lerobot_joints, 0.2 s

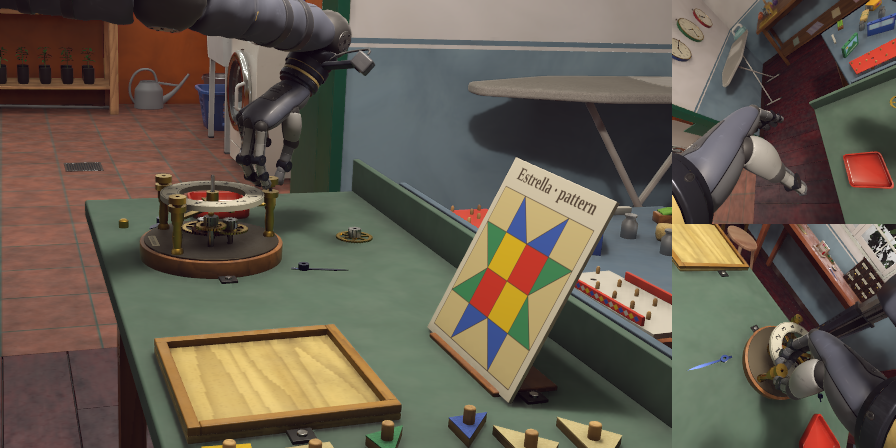R joints 85 34 -99 55 103 -114 -165, 542 -330 912, 0 1 -100, -99 -13 0, 15, tips 14 32 124, 24 62 125, 7 62 125, -10 43 56, -22 42 51. L joints 84 6 -61 78 43 -98 57, 631 -25 1109, 0 0 -100, -100 0 0, 96, tips 15 12 123, 21 -106 124, 4 -106 125, -13 -107 122, -28 -104 102. Torso joints 695. Base. Camera -137 -1465 1230, 55 79 -28, 83 -56 5
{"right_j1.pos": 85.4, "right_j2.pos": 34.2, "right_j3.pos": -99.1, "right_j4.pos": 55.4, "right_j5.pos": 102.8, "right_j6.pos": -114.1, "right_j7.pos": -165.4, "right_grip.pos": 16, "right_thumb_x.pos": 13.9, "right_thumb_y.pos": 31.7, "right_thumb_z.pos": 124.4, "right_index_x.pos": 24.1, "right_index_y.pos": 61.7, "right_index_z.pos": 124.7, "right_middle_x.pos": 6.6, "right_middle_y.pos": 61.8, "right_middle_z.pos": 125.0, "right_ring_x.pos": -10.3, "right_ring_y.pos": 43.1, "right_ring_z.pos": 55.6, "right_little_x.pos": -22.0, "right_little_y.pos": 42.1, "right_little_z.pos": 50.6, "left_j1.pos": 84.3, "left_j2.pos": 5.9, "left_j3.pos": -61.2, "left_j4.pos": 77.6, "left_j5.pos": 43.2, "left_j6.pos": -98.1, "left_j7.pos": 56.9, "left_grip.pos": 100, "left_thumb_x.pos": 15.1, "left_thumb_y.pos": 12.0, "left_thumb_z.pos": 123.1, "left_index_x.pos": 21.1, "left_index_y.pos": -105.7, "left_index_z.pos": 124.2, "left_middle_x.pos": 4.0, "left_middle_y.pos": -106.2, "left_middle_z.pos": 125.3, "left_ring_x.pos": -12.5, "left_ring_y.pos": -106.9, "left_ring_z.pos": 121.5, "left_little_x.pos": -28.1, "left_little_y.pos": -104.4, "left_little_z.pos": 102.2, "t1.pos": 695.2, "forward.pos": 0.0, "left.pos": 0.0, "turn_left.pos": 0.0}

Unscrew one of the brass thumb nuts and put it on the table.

{"right_j1.pos": 85.4, "right_j2.pos": 34.4, "right_j3.pos": -99.1, "right_j4.pos": 55.7, "right_j5.pos": 102.7, "right_j6.pos": -114.1, "right_j7.pos": -165.1, "right_grip.pos": 1, "right_thumb_x.pos": 15.9, "right_thumb_y.pos": 47.7, "right_thumb_z.pos": 119.4, "right_index_x.pos": 22.8, "right_index_y.pos": 56.1, "right_index_z.pos": 123.0, "right_middle_x.pos": 6.4, "right_middle_y.pos": 54.9, "right_middle_z.pos": 122.0, "right_ring_x.pos": -10.5, "right_ring_y.pos": 43.4, "right_ring_z.pos": 55.5, "right_little_x.pos": -21.3, "right_little_y.pos": 41.2, "right_little_z.pos": 51.0, "left_j1.pos": 84.4, "left_j2.pos": 5.9, "left_j3.pos": -61.2, "left_j4.pos": 77.6, "left_j5.pos": 43.2, "left_j6.pos": -98.2, "left_j7.pos": 57.0, "left_grip.pos": 100, "left_thumb_x.pos": 15.1, "left_thumb_y.pos": 12.0, "left_thumb_z.pos": 123.1, "left_index_x.pos": 21.1, "left_index_y.pos": -105.7, "left_index_z.pos": 124.2, "left_middle_x.pos": 4.0, "left_middle_y.pos": -106.2, "left_middle_z.pos": 125.3, "left_ring_x.pos": -12.5, "left_ring_y.pos": -106.9, "left_ring_z.pos": 121.5, "left_little_x.pos": -28.1, "left_little_y.pos": -104.4, "left_little_z.pos": 102.2, "t1.pos": 695.2, "forward.pos": 0.0, "left.pos": 0.0, "turn_left.pos": 0.0}
